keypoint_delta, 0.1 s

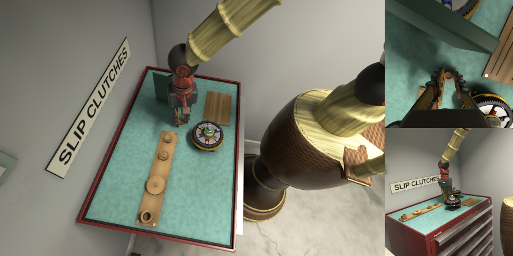R 2 587 391, 1 100 1, 98 -1 18, 22. Camera 609, 7 85 52, 100 -8 0

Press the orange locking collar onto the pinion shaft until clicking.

R501484500510500501491500497
